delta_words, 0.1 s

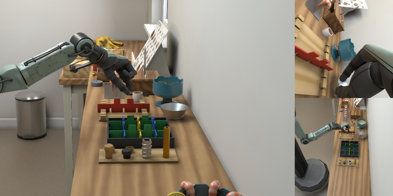R -64 466 1781, 55 83 -7, 37 -16 92, 3, tips 19 40 148, 21 73 150, 8 52 89, -13 49 80. Camera 591, 0 27 96, 100 -2 0

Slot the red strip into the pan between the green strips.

R right 2 down 2 away 25 tipaway 1 ccw 10 open 1t500500500i500500500m500500500r500500499
